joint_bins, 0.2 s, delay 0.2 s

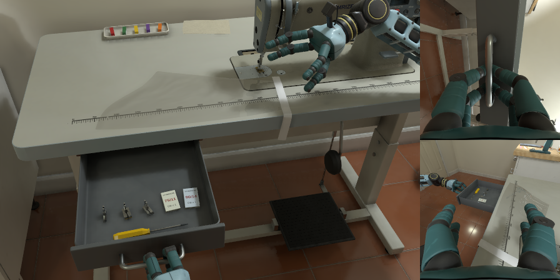R joints 23 47 -9 110 98 -61 46, 535 -166 226, 44 83 -34, 89 -44 8, 112, tips 19 -66 131, 19 66 131, -19 66 131, -19 -66 131. L joints -5 33 1 94 98 -35 107, 564 277 23, 81 -53 -26, 18 -19 97, 0, tips 18 2 129, 19 -5 130, -19 -5 130, -19 4 129. Torso joints 509. Camera 239 581 680, 43 -63 -65, -83 -56 0

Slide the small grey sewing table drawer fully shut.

128 128 128 126 129 127 126 255 128 128 128 128 128 128 128 128 128 128 128 128 137 126 120 124 122 131 133 0 128 128 128 128 128 128 128 128 128 128 128 128 128
